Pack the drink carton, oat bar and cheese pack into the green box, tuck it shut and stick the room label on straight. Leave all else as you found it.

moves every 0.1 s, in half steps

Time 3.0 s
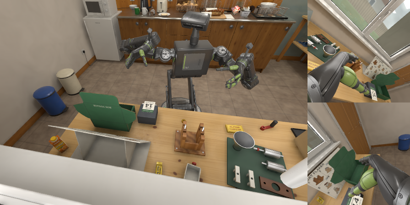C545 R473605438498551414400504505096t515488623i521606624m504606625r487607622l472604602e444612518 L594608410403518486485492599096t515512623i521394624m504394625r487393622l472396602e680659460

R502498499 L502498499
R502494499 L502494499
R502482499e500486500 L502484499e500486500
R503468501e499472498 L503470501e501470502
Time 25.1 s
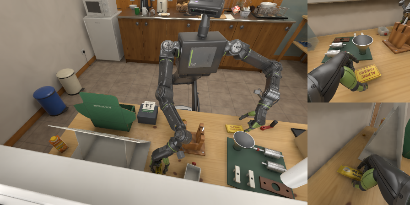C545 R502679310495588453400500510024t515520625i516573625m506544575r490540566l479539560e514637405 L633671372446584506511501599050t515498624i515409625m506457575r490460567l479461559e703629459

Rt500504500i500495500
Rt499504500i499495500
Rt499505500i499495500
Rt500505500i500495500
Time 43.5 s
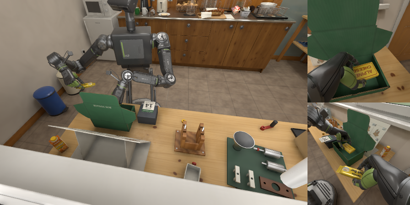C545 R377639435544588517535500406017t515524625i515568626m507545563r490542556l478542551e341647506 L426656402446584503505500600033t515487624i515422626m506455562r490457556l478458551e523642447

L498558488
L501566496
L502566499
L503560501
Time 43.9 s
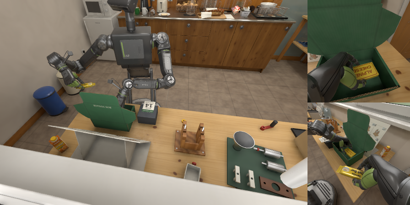C545 R377639435544588517535500406017t515524625i515568626m507545563r490542556l478542551e341647506 L426671400445584504506499600033t515487624i515422626m506455562r490457556l478458551e524648451

L501548502
L501536502t501490499i501509499
L501522502t500497500i500503500
L503514501t500501500i500499500e501500502
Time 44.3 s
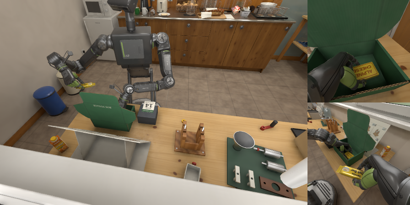C545 R377639435544588517535500406017t515524625i515568626m507545563r490542556l478542551e341647506 L425679400445584503505499600034t515487624i516422626m506455562r490457556l478458551e523652454

Lt500503500i500497500e501498497
Lt500505500i500495500
Lt500505500i500494500m500501505r500501502l501502503
L501496502t500502500m500502507r500502506l500501503
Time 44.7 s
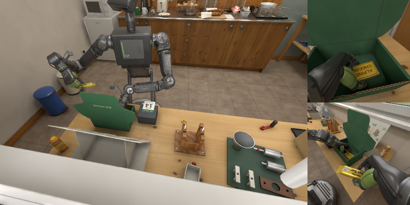C545 R377639435544588517535500406017t515524625i515568626m507545563r490542556l478542551e341647506 L426681400445584503505500600041t515492624i515416626m506455564r490458557l478458552e524651454

Li500498500m500502507r500500505l500501504
Lt500499500m500500506r500501503l500501502
Lm500500505r500500502l500500502
Lr500500502l500500502
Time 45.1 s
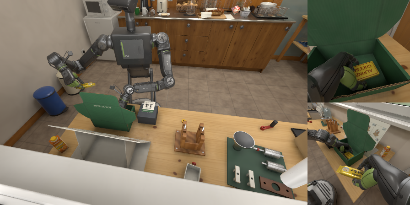C545 R377639435544588517535500406017t515524625i515568626m507545563r490542556l478542551e341647506 L425681400445584503505500600041t515492624i515414626m506457573r490459562l478460556e524651454

Lr500500502
Lr500500502l500500502
Lr500500502
Lr500500502
R503498501 L503496501r500501501l501501501
R511500494 L503490501l501501501
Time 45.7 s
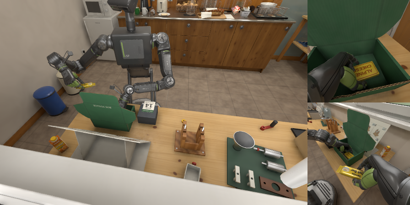C545 R377640435544588517535500406017t515524625i515568626m507545563r490542556l478542551e341647506 L426680400445584503505500600041t515492624i515414626m506457574r490460566l478460559e524651454

R523502486 L503480501
R540508474 L503462501
R557514463 L503444503
R571518454 L507426502498498501500
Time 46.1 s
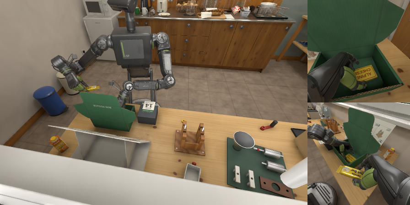C545 R387643428544588517535501406017t515524625i515568626m507545563r490542556l478542551e341646501 L426671400445584503505500600041t515492624i515414626m506457574r490460566l479461559e524649452

R581520447497500499500e521510444 L513416502e507468477
R584520443e531518436 L530422502499494503500e522470484
R586520443e539518434 L551434501498488507500e537484496
R586522443e545520434 L573454502497484510500
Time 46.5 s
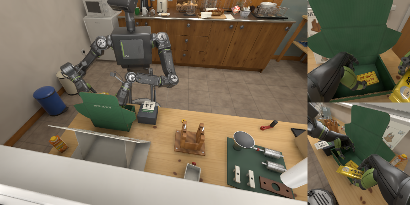C545 R405648415544588517535501406017t515524625i515568626m507545563r490542556l478542551e347649488 L434655400442582497498502600041t515492624i515414626m506457574r490460566l479461559e529644449

R585522445 L589468501495482510500
R578518450 L598476502496480512500
R567516456 L602480503496478512500
R550512468498500501500 L602480501496476512500e577504545
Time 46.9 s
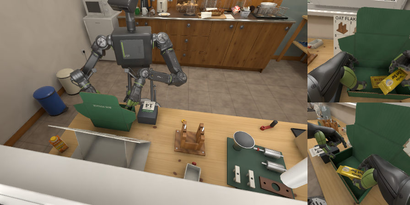C545 R421653405544588517535501406017t515524625i515568626m507545563r490542556l478542551e358652475 L456650399437576485482504598041t515492624i515414626m506457574r490460566l479461559e545646457

R535506479 L602478501496478512500e575496546
R518502490 L602478501496478512500e575496550
R506500498 L602480501496478512500e570494556
L602480501494476513500e569488559
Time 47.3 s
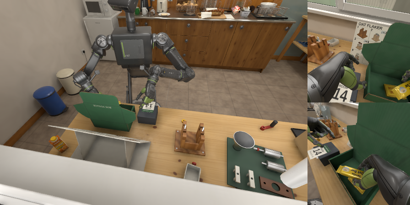C545 R424653402544588516535500406017t515524625i515568626m507545563r490542556l478542551e361653472 L478646398434569471465505593041t515492624i515414626m506457574r490460566l479461559e561645468

L602480501494476513500
R501498502 L600480501496478512500
Rt501509498i502489497r500501500 L600480501496478512500
L600480501496478512500
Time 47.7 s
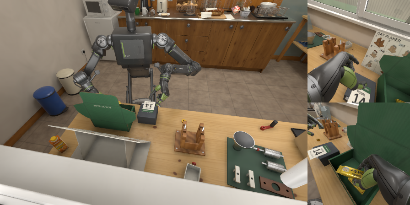C545 R424653402544588516535500406018t515524625i515568625m507545563r490543556l478542551e361653472 L500642398434561457448504585041t515492624i515414626m506457574r490460566l479461559e575641482

L600480501494478513500e552458565
L600480501493476511500e550452565
L597480500495476510500
L587480502495480510500
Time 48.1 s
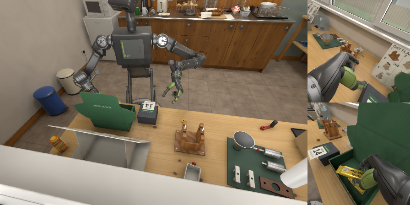C545 R424653402544588516535500406018t515523625i515567625m507545563r490543556l478542551e361653472 L522637397437554443434502575041t515492624i515414626m506457574r490460566l479461559e586631496

L574484500497484510500
L551488501498488507500
L532492502498492505500
L515494501
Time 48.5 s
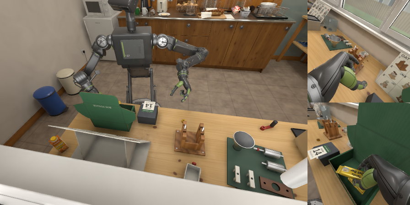C545 R424653402544588516535500406018t515523625i515567625m507545563r490543556l478542551e361653472 L533635397439549438428500570041t515492624i515414626m506457574r490460566l479461559e590623504

L503496501500498500500
L499498503
hold
hold
hold
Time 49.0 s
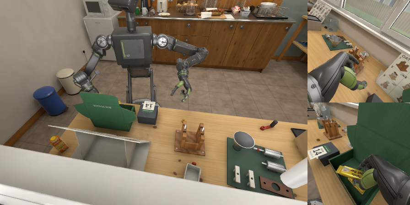C545 R424653402544588516535500406018t515523625i515567625m507545563r490543556l478542551e361653472 L533635397440550437428500569041t515492624i515414626m506457574r490460566l479461559e590623504

R496498501 L498498501
hold
hold
hold
R495504493
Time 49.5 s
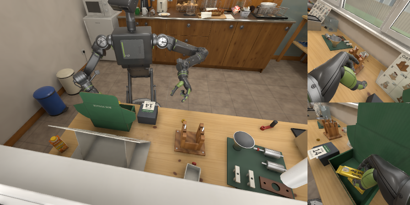C545 R424653402544588516535500406018t515523625i515567625m507545563r490543556l478542551e361653472 L533635397440550437428500569041t515492624i515414626m506457574r490460566l479461559e590623504

R494512483
R494526477499498498500
R492542475
R494556483
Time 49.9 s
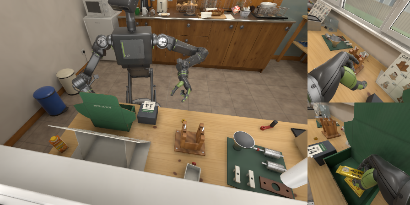C545 R422659397544588517536500407018t515523625i515567625m507545563r490543556l478542551e363654472 L533635397440550437428500569041t515492624i515414626m506457574r490460566l479461559e590623504

R497564492t502510498i501491498
R498560501
R499548503
R499534503
